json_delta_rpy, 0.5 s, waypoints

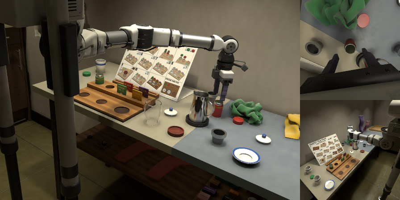R 845 -285 104, -1 1 -100, -71 -70 0, 72. Base. Camera -326 -719 611, 75 51 -42, 59 -80 7

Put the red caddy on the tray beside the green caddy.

{"arm": {"position": {"x": 2.4, "y": -3.3, "z": -57.1}, "rotation": {"roll": -0.2, "pitch": -0.2, "yaw": 0.6}}}
